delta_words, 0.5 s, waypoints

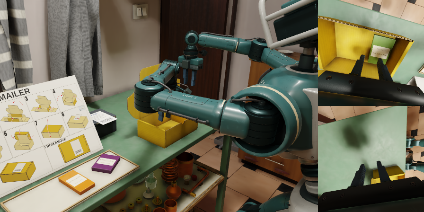R 154 438 1354, 1 100 -1, 77 -1 -64, 33. L 34 510 1118, -7 100 6, -65 0 -76, 36. Base. Camera 1359, 1 38 92, 100 -2 0

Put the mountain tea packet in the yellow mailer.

R right 0 tipaway 0 L left 18 up 8 near 20
